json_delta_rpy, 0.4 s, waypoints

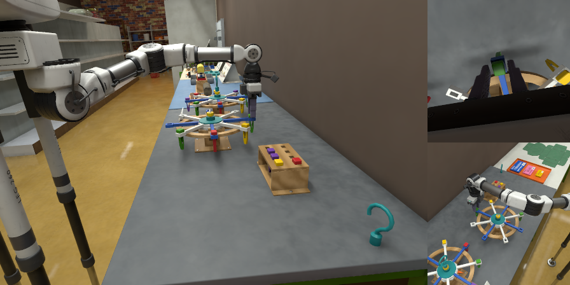R 843 181 119, -2 1 -100, -13 -99 0, 31. Base. Camera 497 -791 402, 18 92 -36, 98 -21 -6

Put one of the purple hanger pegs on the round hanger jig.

{"arm": {"position": {"x": -6.7, "y": -48.1, "z": 23.7}, "rotation": {"roll": 0.0, "pitch": -0.4, "yaw": 15.5}}}
